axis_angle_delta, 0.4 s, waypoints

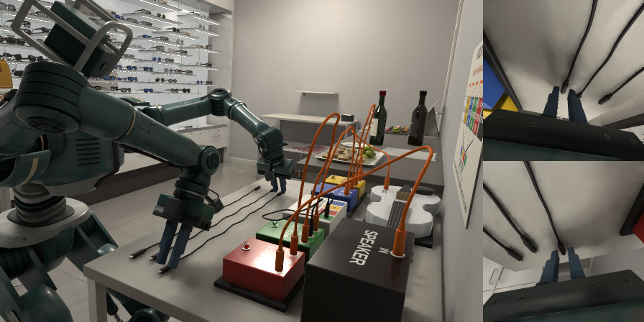R 423 -190 843, -9 -50 -86, 98 -18 0, 18. L 521 368 844, 9 49 -87, -99 17 -1, 18. Base. Camera 734 -720 1179, -30 93 -22, 95 32 4

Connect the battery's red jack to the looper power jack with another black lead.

right position: 0.0 0.0 -1.2; rotation: 0.00 0.00 1.00 0.5
left position: 0.0 0.1 -1.2
base: 0.0 0.0 0.0
